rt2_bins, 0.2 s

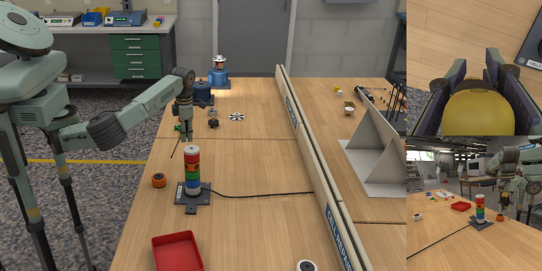R 675 86 158, 0 3 -100, 31 -95 -3, 26. Base. Camera 838 -1132 848, -7 87 -49, 100 7 -2

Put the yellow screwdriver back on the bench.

0 126 133 108 123 128 108 255 128 128 128
